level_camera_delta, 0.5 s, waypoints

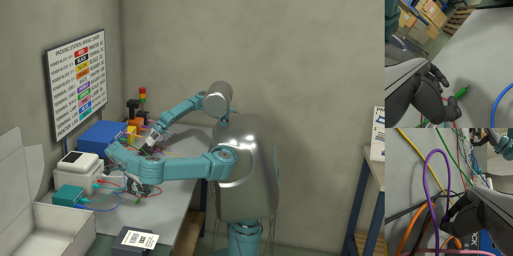R -228 952 1862, -57 81 15, -26 0 -97, 0, tips 15 39 124, 16 58 125, 7 44 68. L -193 948 1438, 2 100 6, -96 0 28, 13, tips 17 -27 107, 18 -67 108, 7 -43 74. Base. Camera 974, 2 40 92, 100 -4 0

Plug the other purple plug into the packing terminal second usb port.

R500474500t502518493i503482492m500500496 L500500500500500500501t500500500i499500500m500500500 B500500500
